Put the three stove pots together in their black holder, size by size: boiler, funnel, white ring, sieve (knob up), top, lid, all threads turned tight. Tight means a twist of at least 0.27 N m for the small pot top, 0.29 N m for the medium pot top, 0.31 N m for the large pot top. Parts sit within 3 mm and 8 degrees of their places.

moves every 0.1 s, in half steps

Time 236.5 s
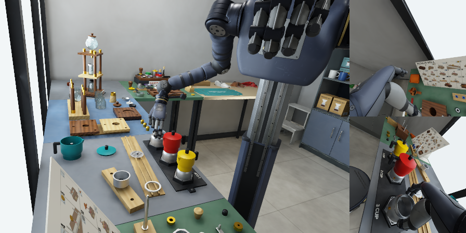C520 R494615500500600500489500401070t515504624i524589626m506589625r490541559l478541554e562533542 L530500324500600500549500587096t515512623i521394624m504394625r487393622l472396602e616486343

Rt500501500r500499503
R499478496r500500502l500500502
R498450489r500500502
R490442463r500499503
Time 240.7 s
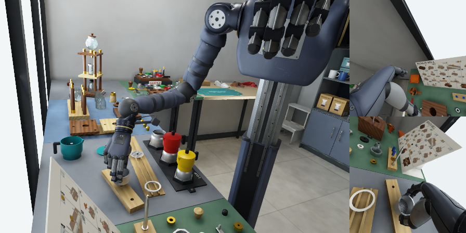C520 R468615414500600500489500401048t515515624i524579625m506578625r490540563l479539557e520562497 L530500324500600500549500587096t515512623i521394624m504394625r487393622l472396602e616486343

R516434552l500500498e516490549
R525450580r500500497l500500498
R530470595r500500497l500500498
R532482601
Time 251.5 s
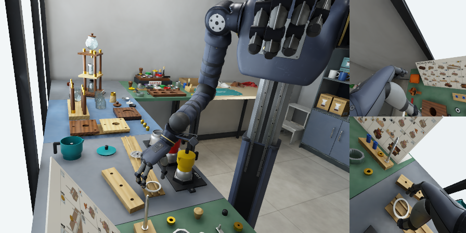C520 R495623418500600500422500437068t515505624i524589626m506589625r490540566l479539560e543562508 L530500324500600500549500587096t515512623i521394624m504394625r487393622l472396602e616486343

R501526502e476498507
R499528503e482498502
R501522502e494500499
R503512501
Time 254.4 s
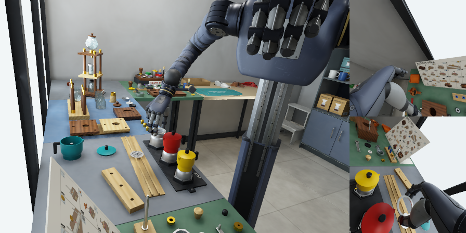C520 R494594463501600500454501411053t515512625i523581625m506581625r490542559l478541553e532516554 L530501324500600500549500587096t515512623i521394624m504394625r487393622l472396602e616486343

R502492554500486500500e610520496
R502492554501484502500e593514491
R500492568501480502500e588512484
R497490589502474499500e584510482
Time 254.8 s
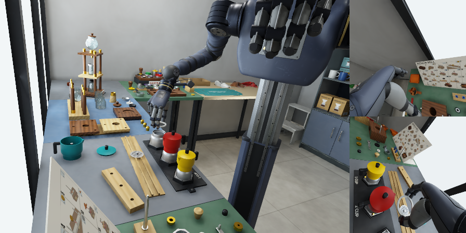C520 R494592473500600500463500407053t514513624i524581625m506581625r490542559l478541553e554520552 L530500324500600500549500587096t515512623i521394624m504394625r487393622l472396602e616486343

R499498599499472498500e562504485
R500514601498472501500e535500491
R500544582500476500500e510510493
R500574553502484499500
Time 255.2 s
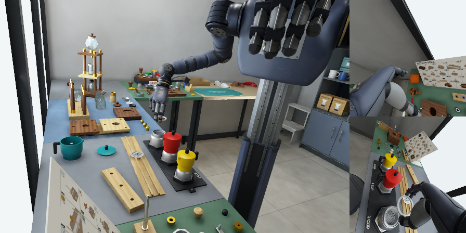C520 R494596496500600500484500401053t514513624i524581625m506581625r490542559l478541553e563521550 L530500324500600500549500587096t515512623i521394624m504394625r487393622l472396602e616486343

R498580526502492499500
R498566508501496502500
R500538500
R503514501
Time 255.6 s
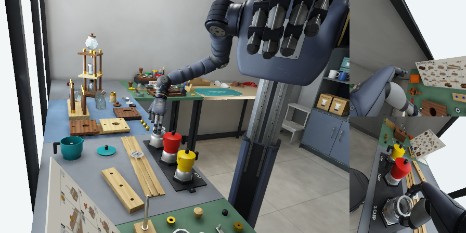C520 R494610500500600500488500401053t514513624i524581625m506581625r490542559l478541553e560527547 L530500324500600500549500587096t515512623i521394624m504394625r487393622l472396602e616486343

hold
hold
R501504502
R501508502
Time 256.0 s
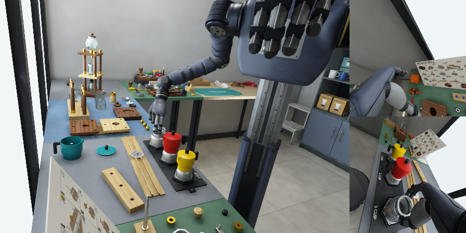C520 R494610500499600500488500401053t514513624i524581625m506581625r490542559l478541553e561527547 L530500324500600500549500587096t515512623i521394624m504394625r487393622l472396602e616486343

R501510502
R501508502
hold
hold
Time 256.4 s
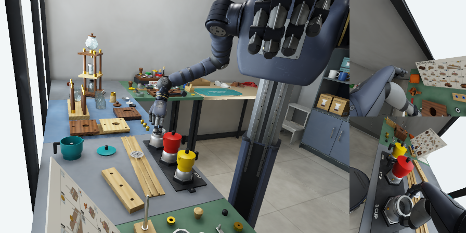C520 R494612500500600500488500401053t514513624i524581625m506581625r490542559l478541553e561528546 L530500324500600500549500587096t515512623i521394624m504394625r487393622l472396602e616486343

hold
Rt500504500m500497500
Rt500501500i500499500m500499500
Rt500499500i500501500m500501500
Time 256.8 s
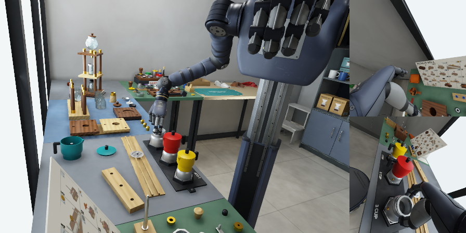C520 R494612500500600500488500401054t514512624i524581625m506581625r490542559l478541553e561528546 L530500324500600500549500587096t515512623i521394624m504394625r487393622l472396602e616486343

Rt500498500i500503500m500503500
Rt500497500i500504500m500504500
Rt500496500i500505500m500505500
Rm500503500r500500502l500499502
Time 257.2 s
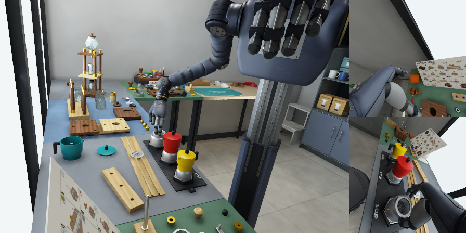C520 R494612500500600500488500401062t514508624i524586625m506586625r490542559l478540553e561528546 L530500324500600500549500587096t515512623i521394624m504394625r487393622l472396602e616486343

Rr500501503l500499504
Rt501499500r500500504
Rr500500502l501499504
Rr500500502
Rr500500502l501500502
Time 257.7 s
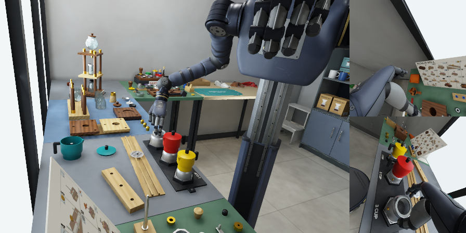C520 R494612500500600500488500401064t515507624i524587625m506586625r490542563l478539558e561528546 L530500324500600500549500587096t515512623i521394624m504394625r487393622l472396602e616486343

hold
R499496498t500504500i500495500m500496500r500498502
R493474490499504498500t500512500i500487500m500488500
R485456478499508498500t500512500i500487500m500488500r500499501
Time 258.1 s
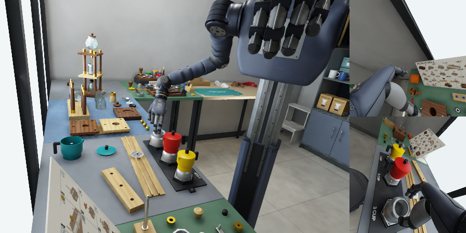C520 R494609499500600500486500401056t515511624i524582625m506582625r490540566l479539560e560527547 L530500324500600500549500587096t515512623i521394624m504394625r487393622l472396602e616486343

R467474455500516500500t500511500i500488500m500488500
R449504431500524500500t500510500i500489500m500488500
R440524418500526500500t500509500i500496500m500495500
R438534419500526500500t500503500i500496500m500495500
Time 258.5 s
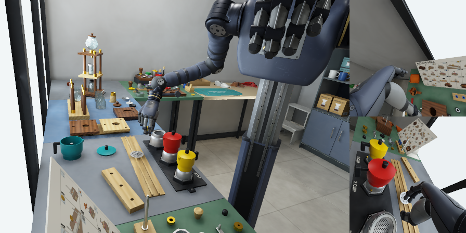C520 R482609484500600500469500405027t515525625i524568625m506568625r490540566l479539560e554534544 L530500324500600500549500587096t515512623i521394624m504394625r487393622l472396602e616486343

R444542427500526500500t500504500i500498500e468570445
R451548434500524500500t500502499i500498500m500497499
R468548452501516502500t500505499i500497500m500496499r500500497l500500498
R484542472501508502500t500502500i500499500m500499500r501500500l501500500
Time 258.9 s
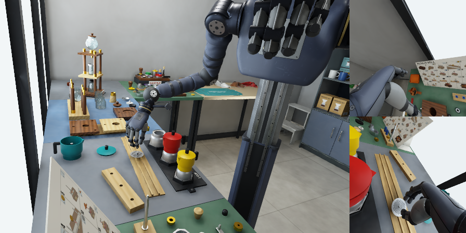C520 R473618472501600500456500410022t515528624i524566625m506565625r490540566l479539559e547547532 L530500324500600500549500587096t515512623i521394624m504394625r487393622l472396602e616486343

R495526489500504500500t500504499i500498499m500498499r500500498l500500499
Rt500499500i500501500m500502500r500500502l500500501
hold
Rt500498501i500501501m500502501
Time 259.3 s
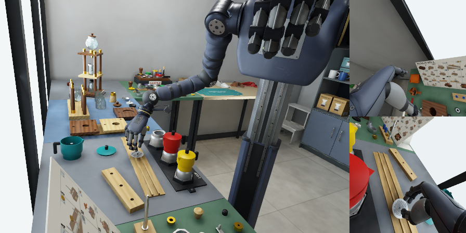C520 R473622471501600500455500411020t515529624i524565625m506565625r490540566l479539559e546549530 L530500324500600500549500587096t515512623i521394624m504394625r487393622l472396602e616486343

hold
hold
R498514501
R498526501
R500528500
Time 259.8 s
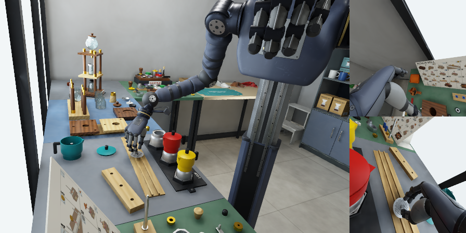C520 R473625471501600500455500411022t515529624i524565626m506566625r490540566l479539559e546550529 L530500324500600500549500587096t515512623i521394624m504394625r487393622l472396602e616486343

R500522500
R500512500
hold
hold
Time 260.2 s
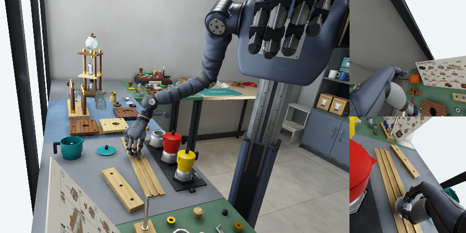C520 R473628471501600500455500411022t515529624i524565626m506566625r490540566l479539559e545550528 L530500324500600500549500587096t515512623i521394624m504394625r487393622l472396602e616486343

Rt500505500i500495500m500496500
Ri500494500m500495500
Rt500505500i500494500m500495500
Rt500505500i500494500m500495500
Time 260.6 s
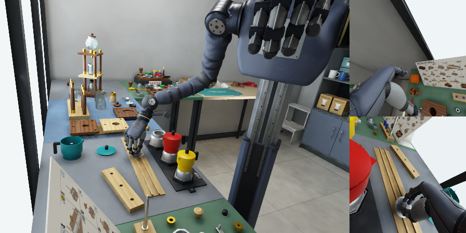C520 R472628471501600500455500411013t515533625i524560626m506561625r490540566l479539559e545550528 L530500324500600500549500587096t515512623i521394624m504394625r487393622l472396602e616486343

Rt500505500i500494500m500495500
Rt500503500i500494500m500495500
Rt500499500i500495500m500495500
Ri500499499m500495500
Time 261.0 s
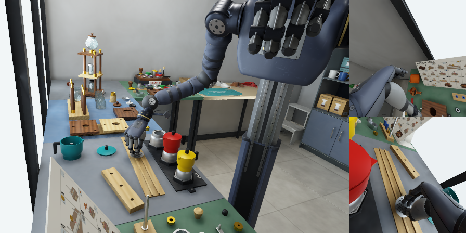C520 R472627471500600500455500411006t515534625i524555627m506555626r490540566l479539559e545550528 L530500324500600500549500587096t515512623i521394624m504394625r487393622l472396602e616486343

Rt500503499i499496499m500499500
Rt501510498i499496499m500499499r500500499
Rt501514496i499494498m500498498r500500497l501500497
Rt501515495i498493497m500496497
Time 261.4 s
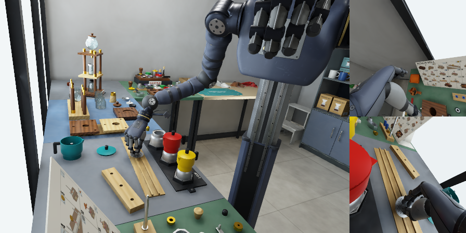C520 R473627471501600500455500411003t515536625i524554626m506554625r490540565l479539558e545550528 L530500324500600500549500587096t515512623i521394624m504394625r487393622l472396602e616486343

R500498500t501512496i498493497r500500497
R502470503t501509497i498494498m499496498r500500497l501500497
R507440510501496502500r500500497
R523428530499490503500r500500497
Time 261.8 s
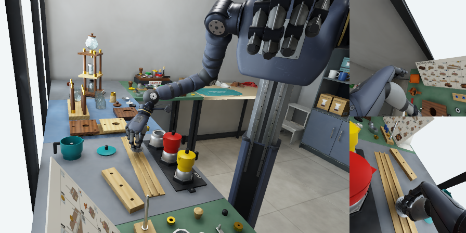C520 R474619473500600500457500410003t514536624i524554626m506554625r490540561l479539555e547548531 L530500324500600500549500587096t515512623i521394624m504394625r487393622l472396602e616486343

R539430551498482501500t502509497r500500497l500500498e528444556
R552444566499476498500t502510497i498493497l500500498e531436556
R559462576499474498500t502512497m500495498r500501497e533432553
R559476581500472500500t502512496i498492497l500501498e536434543
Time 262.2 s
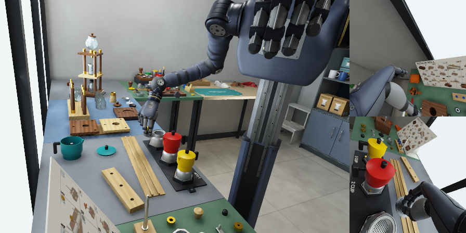C520 R485608488500600500473500404002t515536624i524554626m506554625r491540558l479539553e554534543 L530500324500600500549500587096t515512623i521394624m504394625r487393622l472396602e616486343

R557486577500472500500e533444531
R546500561499478498500r499501499e524464518
R531512542501486497500l500501499
R515512522
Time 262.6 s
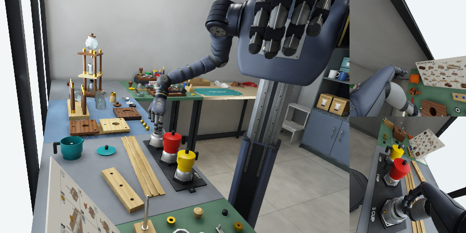C520 R493608499500600500487500401002t515537624i524554626m506554625r490541557l479541551e559526548 L530500324500600500549500587096t515512623i521394624m504394625r487393622l472396602e616486343

R504506507500498500500r500502499
hold
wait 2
R500502500
R500506500
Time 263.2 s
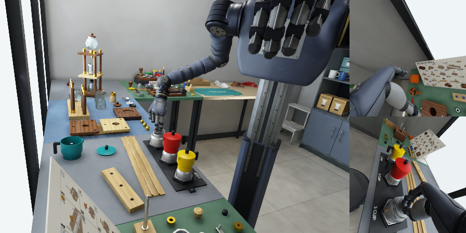C520 R494609500500600500487500401002t515537624i524554626m506554625r490543556l478541551e560526548 L530500324500600500549500587096t515512623i521394624m504394625r487393622l472396602e616486343

R501510502
R501510502
R500510500
R500508500
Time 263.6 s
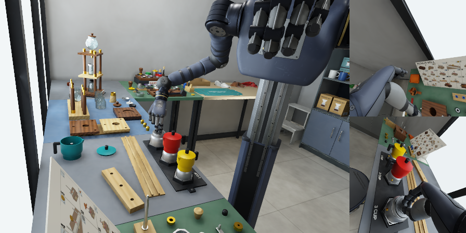C520 R494611500500600500487500401002t515537624i524554626m506554625r490543556l478541551e559527547 L530500324500600500549500587096t515512623i521394624m504394625r487393622l472396602e616486343

R500508500
R500508500
hold
R500500500
hold
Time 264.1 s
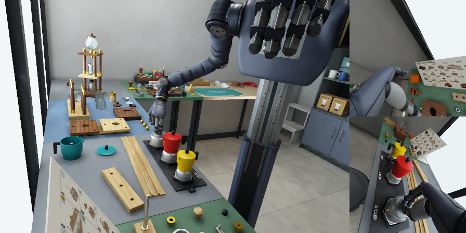C520 R494612500500600499487499401002t515536624i524553626m506554625r490543556l478541551e559528547 L530500324500600500549500587096t515512623i521394624m504394625r487393622l472396602e616486343

hold
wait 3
Rt502511497i499494498l500501500
R501500502t501505499i499497499m500498499
Rt500499500i500501500m500501500l500499500
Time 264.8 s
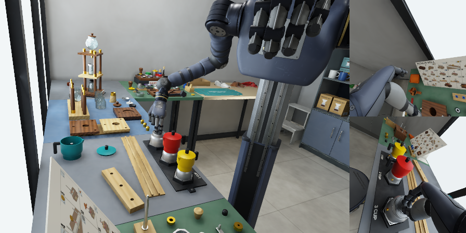C520 R494612500500600500487500401003t515536624i524553626m506554625r490543556l478542551e559528547 L530500324500600500549500587096t515512623i521394624m504394625r487393622l472396602e616486343

Rt500498500i500502500m500502500l500499500
Rt500497500i500503500m500503500
R500500500t500496500i500504500m500504500
Rt500491500i499513500m500511500r500499502l501499503
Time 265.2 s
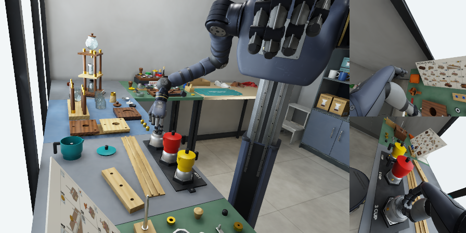C520 R494612500500600500487500401009t514533625i524556626m506557625r490543556l478541551e559527547 L530500324500600500549500587096t515512623i521394624m504394625r487393622l472396602e616486343

Rt500484500i499521499m500518500r500498506
Rt500478500i499522499m500523500r500499505l501499506
Rt501474499i500525499m500525500r500499503
Rt501468499i501529500m500528500r500498503
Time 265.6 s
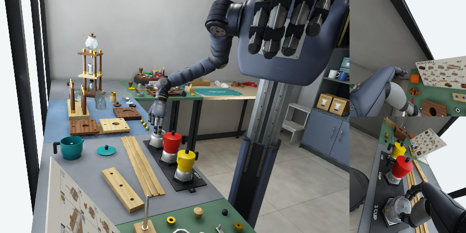C520 R494612500500600499487499401048t515517625i523579625m506580625r490541561l479539556e559527547 L530500324500600500549500587096t515512623i521394624m504394625r487393622l472396602e616486343

Rt501467497i500523500m500526499r500498503l500500502
Rt500473493i500510500m500514499r500499503l500500502
Rt500487495i500504500m500504500
Rt499502501r500500502
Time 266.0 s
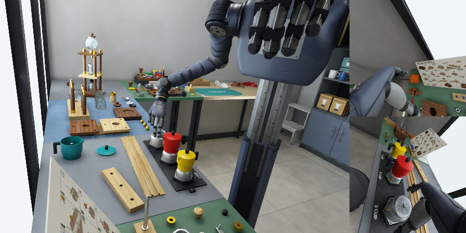C520 R494612500500600500487500401096t516481620i524602625m506604625r490540565l478539558e559527547 L530500324500600500549500587096t515512623i521394624m504394625r487393622l472396602e616486343

Rt499509504i500501500r500501501l501500501
R502498499r500501501
R499484498
R496466498500502500500t500503501
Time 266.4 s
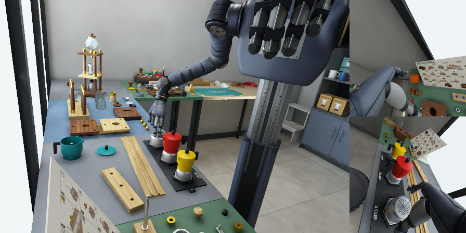C520 R494611500500600500487500401096t515490624i524603625m506603625r490540566l479539559e559527547 L530500324500600500549500587096t515512623i521394624m504394625r487393622l472396602e616486343

R479460490500514500500
R455462480500528500500t500501500
R435474471500536500500
R427488467500542500500
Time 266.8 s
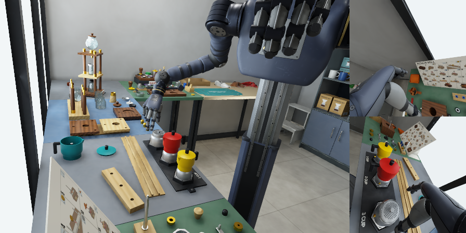C520 R485603496500600500470500405096t515491624i524603625m506603625r490540566l479540559e557527548 L530500324500600500549500587096t515512623i521394624m504394625r487393622l472396602e616486343

R427496467500544500500e474544476
R427500467500544500500e482558462
R427502467501544502500e479562454
R429502466501542502500e475560452
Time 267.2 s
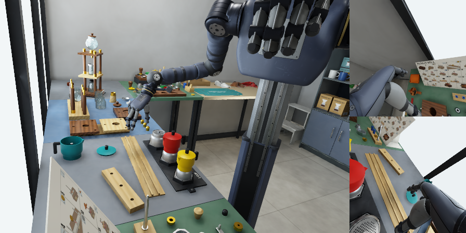C520 R469603489500600500441500420096t515491624i524603625m506603625r490540566l479540559e552538540 L530500324500600500549500587096t515512623i521394624m504394625r487393622l472396602e616485343

R429502466500542500500
R427502467500544500500
R427504467500544500500
R427502467501544502500
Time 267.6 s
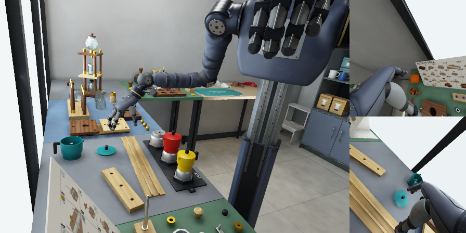C520 R453604481501600500418500443096t515491624i524603625m506603625r490540566l479540559e545551528 L530500324500600500549500587096t515512623i521394624m504394625r487393622l472396602e616486343

R428502469501544502500
R430502468500544500500
R429502466500544500500
R429502466501542502500
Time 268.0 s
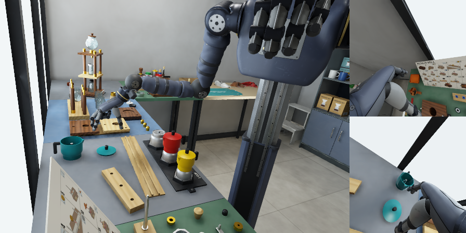C520 R437604474500600499404500473096t515491624i524603625m506603625r490540566l479540559e535561510 L530500324500600500549500587096t515512623i521394624m504394625r487393622l472396602e616486343

R427504467503542501500
R427504467503542501500
R427502467501544502500
R427504467500544500500
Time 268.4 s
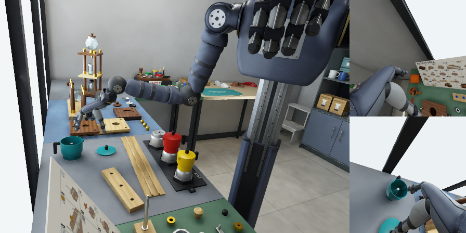C520 R423605468500600500400500501096t515491624i524603625m506603625r490540566l479540559e522564490 L530500324500600500549500587096t515512623i521394624m504394625r487393622l472396602e616486343

R433506468500540500500
R439510471501536502500
R454516478501528502500
R468520485501518502500
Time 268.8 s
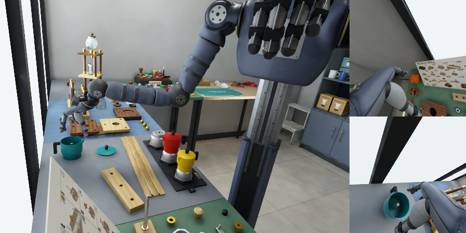C520 R408607461500600499405500532096t515491624i524603625m506603625r490540566l479540559e510561474 L530500324500600500549500587096t515512623i521394624m504394625r487393622l472396602e616486343

R484516494501510502500
hold
hold
hold
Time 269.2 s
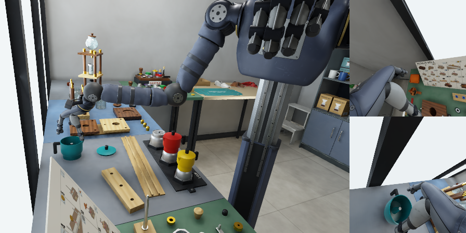C520 R406609460500600500407500536096t515491624i524603625m506603625r490540566l479540559e507560472 L530500324500600500549500587096t515512623i521394624m504394625r487393622l472396602e616486343

hold
R503520501
R504538502
R504542502
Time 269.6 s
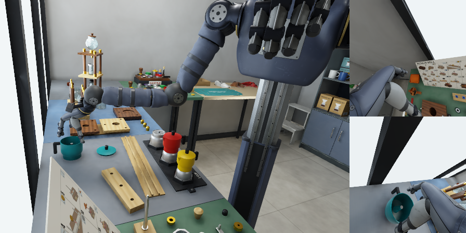C520 R406612460500600500407500536096t515491624i524603625m506603625r490540566l479540559e508560472 L530500324500600500549500587096t515512623i521394624m504394625r487393622l472396602e616486343

R501534502
R500518500
hold
hold
hold
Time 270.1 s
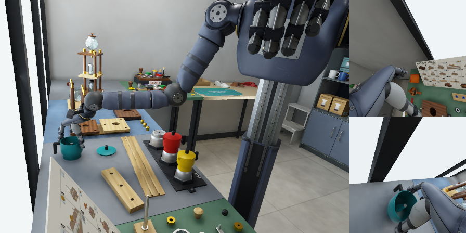C520 R407618460500600500407500536096t515491624i524603625m506603625r490540566l479540559e507560472 L530500324500600500549500587096t515512623i521394624m504394625r487393622l472396602e616486343

R500500500
Rt500506501i500497500m500496500
Rt500514501i500489500m500488500
Ri500489500m500488500
Rt500510500i500490500m500488500
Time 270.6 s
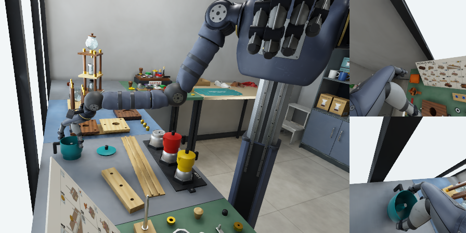C520 R406618460500600500407500536078t515500625i524594626m506594625r490540566l479540559e507560472 L530500324500600500549500587096t515512623i521394624m504394625r487393622l472396602e616486343

Rt500504500i500499500m500497500
Rt501522500i499492501m500491499r500500498l500500498
Rt502538497i499485501m500484498r500500497
Rt502543495i499481500m500480497l500500497
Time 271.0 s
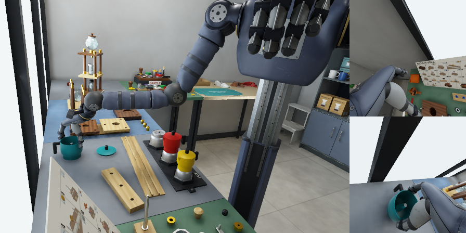C520 R406618460500600500407500536076t515502625i523593626m506593625r490540564l479540558e507560472 L530500324500600500549500587096t515512623i521394624m504394625r487393622l472396602e616486343

R501494502500498500500t502543494i499479500m500478497r500500497
R509472506500484500500r500500497l501500498
R522448512500466500500l501501498
R542446520500436500500r500500497l501501498
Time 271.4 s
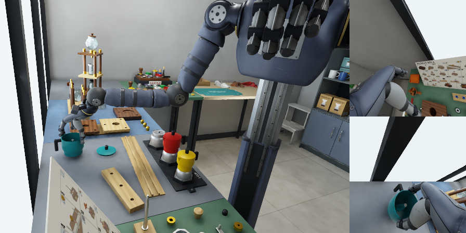C520 R408614461500600500404500528075t515503625i524593626m506593625r490540561l479540556e511561477 L530501324500600500549500587096t515512623i521394624m504394625r487393622l472396602e616486343

R557460524499410498500
R563472530500398500500r500501497l500500498
R562480531498394501500
R562486528499394498500l500500498
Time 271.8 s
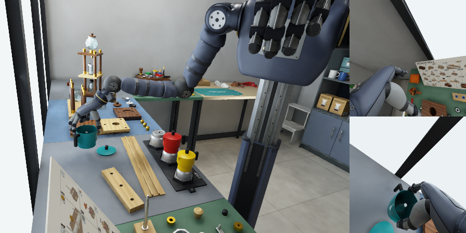C520 R420607466500600501407500463075t515503625i524593626m506593625r491541559l479541553e517558507 L530500324500600500549500587096t515512623i521394624m504394625r487393622l472396602e616486343

R562486528499396498500r499501498l500501498e483440603
R562486528497396499500e480446571
R562486528497396499500e473452549
R562486531499396498500r500502499l500501499e466458535
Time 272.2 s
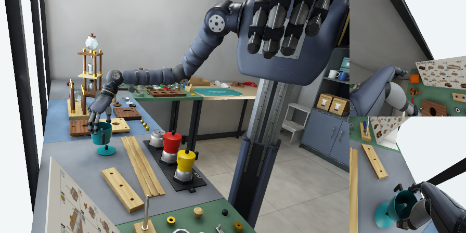C520 R435604473499600501470501405075t515503625i524593626m506593625r490542556l479541551e513546525 L530500324500600500549500587096t515512623i521394624m504394625r487393622l472396602e616485343

R562486531499396498500
R561486529499396498500
R562486528501396497500
R563488530501398497500
